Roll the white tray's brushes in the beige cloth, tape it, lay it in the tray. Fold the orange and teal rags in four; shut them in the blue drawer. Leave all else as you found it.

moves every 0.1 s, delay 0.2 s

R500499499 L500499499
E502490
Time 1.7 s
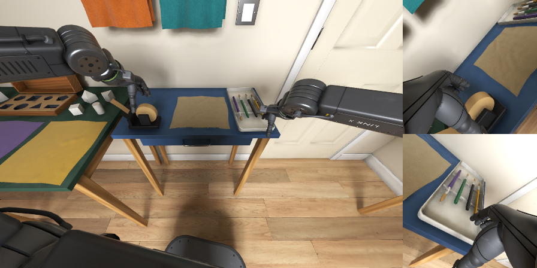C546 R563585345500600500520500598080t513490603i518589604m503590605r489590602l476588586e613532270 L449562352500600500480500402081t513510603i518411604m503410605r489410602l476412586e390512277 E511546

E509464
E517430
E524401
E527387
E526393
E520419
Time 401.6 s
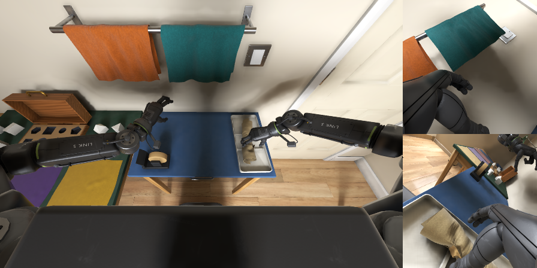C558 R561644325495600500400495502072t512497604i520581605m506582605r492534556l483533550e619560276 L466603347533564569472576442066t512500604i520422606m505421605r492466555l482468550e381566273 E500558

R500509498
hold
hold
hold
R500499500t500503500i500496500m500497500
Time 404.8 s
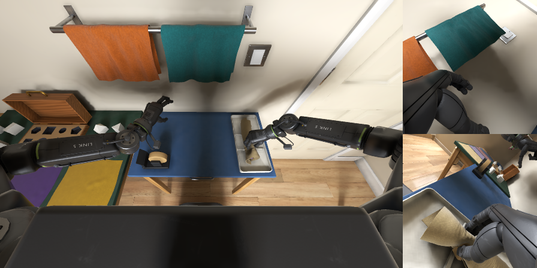C558 R561647326495600500400495502015t513520605i520548605m506548606r492534556l483533550e618562277 L466603347533564569472577442066t512500604i520422606m505421605r492466555l482468550e381566273 E500558

Rt500509499i500498500m499496498
Rt501518496i499494499m499493496r500500498l500500499
Rt502525492i499490496m499489493l500500498
Rt502526491i498489496m499486493r500500497
Rl501500498
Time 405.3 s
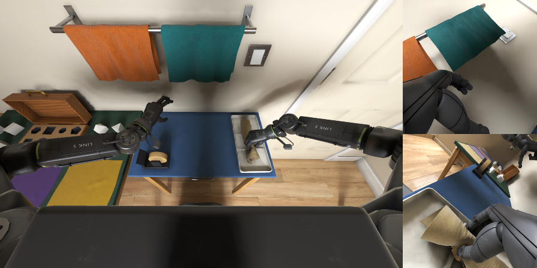C558 R561647326495600500400495502012t513523605i520547606m506548607r492534555l482533549e618562277 L466603347533564569472577442066t512500604i520422606m505421605r492466555l482468550e381566273 E500558

Rr500500498l501500498
Ri498489496r500500498
Rr500500498l500500498
Rt503526491m496485493r500500498l500500498
Rr499500498
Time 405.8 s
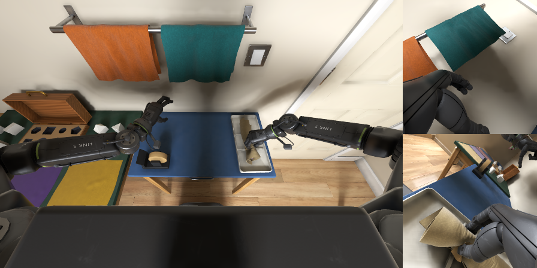C558 R561647326495600500400495502011t512523605i520546605m509547607r492533552l483533546e618562277 L466603347533564569472577442066t512500604i520422606m505421605r492466555l482468550e381566273 E500558

Rt503526491r499500498l500501498
hold
Rr500501498
Rl500501499
hold
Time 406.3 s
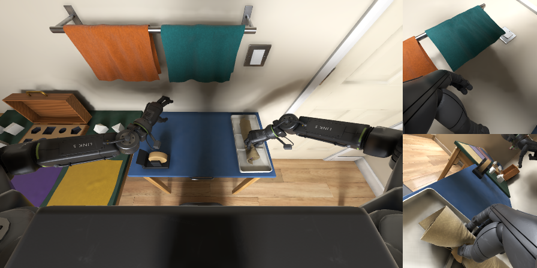C558 R561647326495600500400495502011t512522605i520546606m501545606r492534548l482534544e618562277 L466603347533564569472577442066t512500604i520422606m505421605r492466555l482468550e381566273 E500558

Rr500501499
hold
Rr500501500l500501500
Rr500501500
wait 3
Rt503525492i498491497m503488494
Rt502510497i500505500m504501498r500500501l500500501
Rt501488500i501523501m503520500r500499503l501498504
Rt501477500i501532500m502528500r500498507
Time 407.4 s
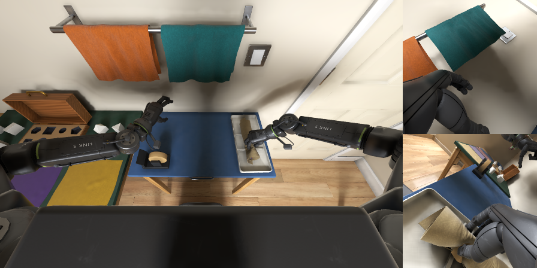C558 R561647326495600500400495502011t512522605i520547606m501546606r492535548l482535543e618562277 L466603347533564569472577442066t512500604i520422606m505421605r492466555l482468550e381566273 E500558

Rt500472499i499528499m502531499r500499504l500499503
R500499499t500484498m502519498
Rt500495499i499505499r500500502l500500501
Rl500500501
Rl500500501
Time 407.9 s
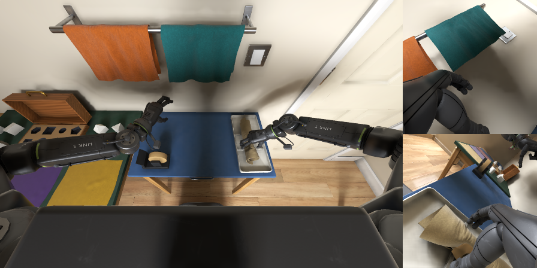C558 R561647326495600500400495502068t513499604i520580605m505580605r492534553l482534547e618562277 L466603347533564569472577442066t512500604i520422606m505421605r492466555l482468550e381566273 E500558

Rr500500501l500500501
Rl501499502
hold
Rl500500501
Rl500500501
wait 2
R500493499
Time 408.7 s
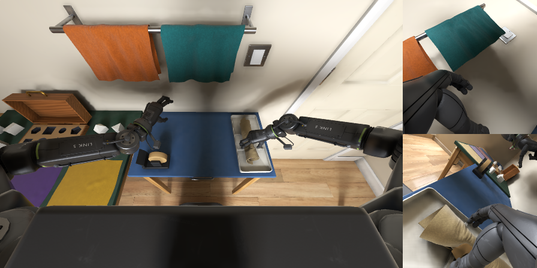C558 R561647326495600500400495502068t513499605i520580605m506580605r492534555l482533550e618562277 L466603347533564569472577442066t512500604i520422606m505421605r492466555l482468550e381566273 E500558

R500486499e502491500
R500476499
R500468499
R500462500500502501500
R500460502500505502500
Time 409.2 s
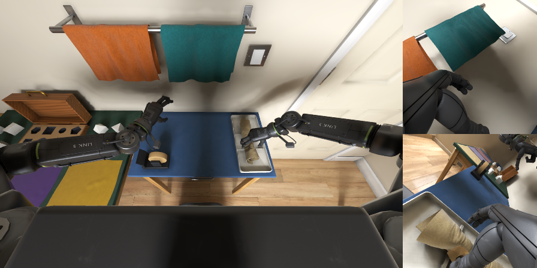C558 R561640326495600500400495502068t513499605i520580605m506580605r492534555l482533550e620557275 L466603347533564569472577442066t512500604i520422606m505421605r492466555l482468550e381566273 E500558

R501463503500509503500
R502468504500512504500
R502473505500514504500
R502478506501515504500
R502482505501514504500
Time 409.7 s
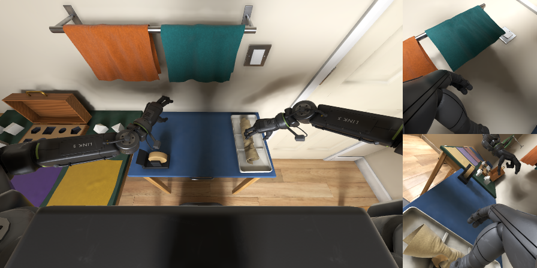C558 R562624328491600502402490517068t513499605i520580605m506580605r492534555l482533550e623552269 L466603347533564569472577442066t512500604i520422606m505421605r492466555l482468550e381566273 E500558

R501486504501512504500
R501490502500509503500
R501494501500506502500
hold
R500498500
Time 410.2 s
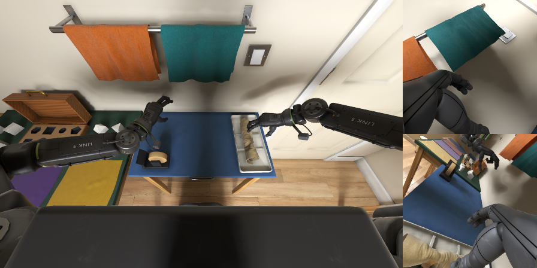C558 R562619330487599504406486531068t513499605i520580605m506580605r492534555l482533550e625551264 L466603347533564569472577442066t512500604i520422606m505421605r492466555l482468550e381566273 E500558

hold
hold
B497500500
B487500500
B473500500
B460500499
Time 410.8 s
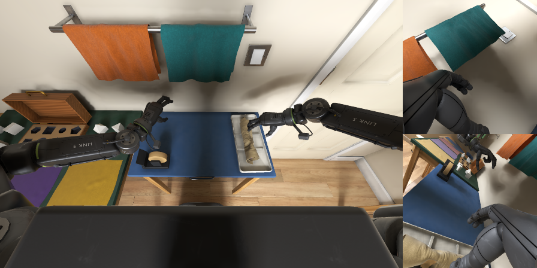C558 R562619329486599503406486532068t513499605i520580605m506580605r492534555l482533550e625551263 L466604346533565568472576442066t512500604i520422606m505421605r492466555l482468550e381566272 E500558

B449500499
L500498495 B441500499
B437500500
B437500499
B440500499
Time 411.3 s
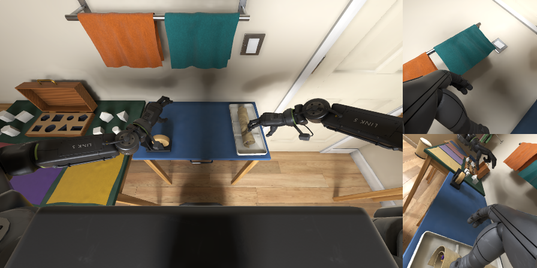C558 R562619330486599504406486532068t513499605i520580605m506580605r492534555l482533550e625551264 L466603347533564569472577442066t512500604i520422606m505421605r492466555l482468550e381566273 E500558

B446500499
B455500500
B467500500
B482500500
hold
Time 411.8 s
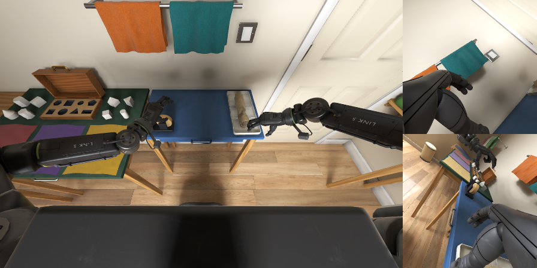C557 R562619331486599505406486532068t513499605i520580605m506580605r492534555l482533550e625551266 L466603348533564569472577442066t512500604i520422606m505421605r492466555l482468550e381566275 E500558

hold
hold
hold
hold
hold
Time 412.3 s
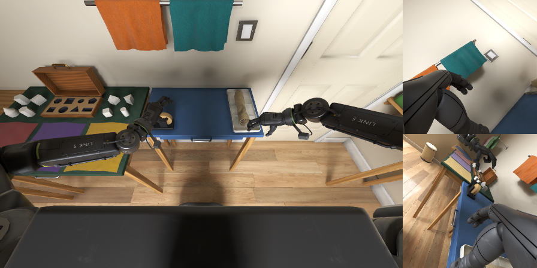C558 R562619330486599504406486532068t513499605i520580605m506580605r492534555l482533550e625551263 L466604347533565569472576442066t512500604i520422606m505421605r492466555l482468550e381566272 E500558

hold
hold
hold
R500503499e500503500 L500503499e500503500
R500508498e500510500 L500509498e500510500
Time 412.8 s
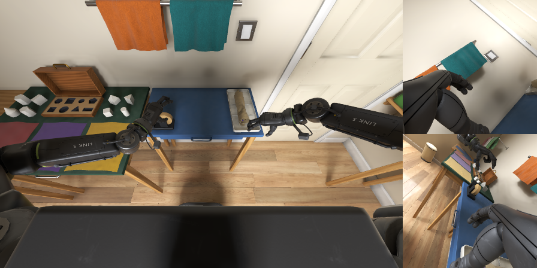C558 R562619330486599504406486532068t513499605i520580605m506580605r492534555l482533550e625551264 L466603347533564569472576442066t512500604i520422606m505421605r492466555l482468550e381566273 E500558

R500517498e500518501 L500517498e500518500
R500525499e499524502 L499525499e501524501
R500529500e499526503 L499529500e501527501
R500529499e499527502 L500529499e501528501
R500527499e500526501 L500527499e501527501
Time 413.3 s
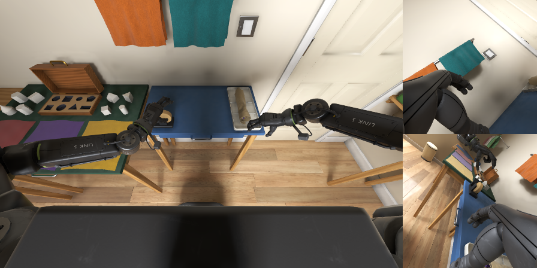C558 R562620330486599504406486532068t513499605i520580605m506580605r492534555l482533550e625551265 L466605347533564569472577442066t512500604i520422606m505421605r492466555l482468550e381567273 E500558

R499525499e500526501 L500525498e500526501
R499525499e500526501 L500525498e500526500
R499525499e500526501 L500525499e500526500
R500525499e500525501 L500525499e500526500
R500525499e500526501 L500525499e500526501
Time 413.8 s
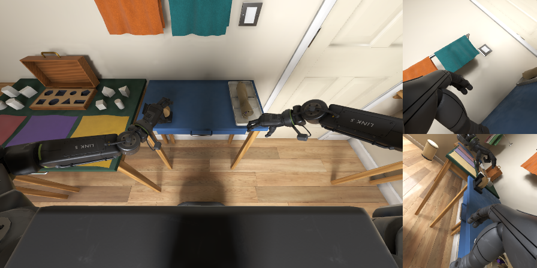C558 R562621330486599504406486532068t513499605i520580605m506580605r492534555l482533550e625551265 L466605347533564569472577442066t512500604i520422606m505421605r492466555l482468550e381567273 E500558

R500525499e500527501 L500526499e500527501
R500523499e500527499 L499523499e499526500
R500517499e500523499 L499517499e499521500
R500509499 L499509499e500513500
hold
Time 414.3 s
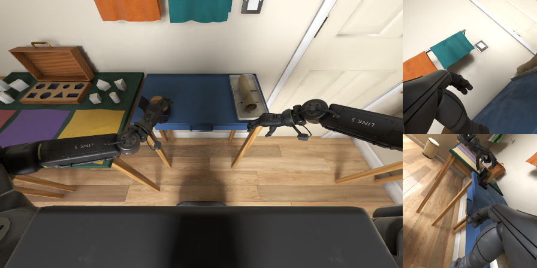C558 R562619330486599504406486532068t513499605i520580605m506580605r492534555l482533550e625550264 L466603347533564569472576442066t512500604i520422606m505421605r492466555l482468550e381565273 E500558

L500500499
hold
hold
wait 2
Re500509497
Re500514496
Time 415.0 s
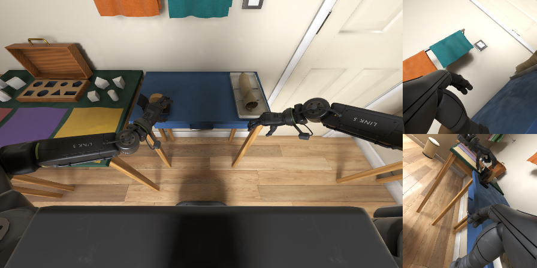C558 R562619330486599504406486532068t513499605i520580605m506580605r492534555l482533550e625551264 L466603347533564569472576442066t512500604i520422606m505421605r492466555l482468550e381566273 E500558

Re500517495
Re500515495
Re500516494
Re499517495
Re499518494
